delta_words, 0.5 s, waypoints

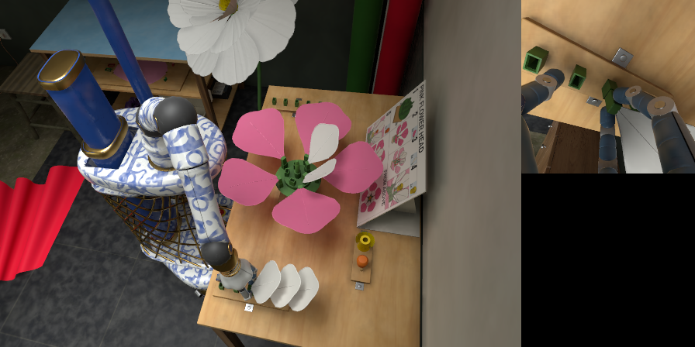R -158 1112 368, 16 99 -4, 96 -16 -21, 44, tips 0 -60 146, 14 7 148, -14 7 148. Base. Camera 1933, -9 82 56, 99 11 0

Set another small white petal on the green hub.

R right 2 up 54 away 4 tipaway 0 close 15t500501500i488500495m512499495 B500500500
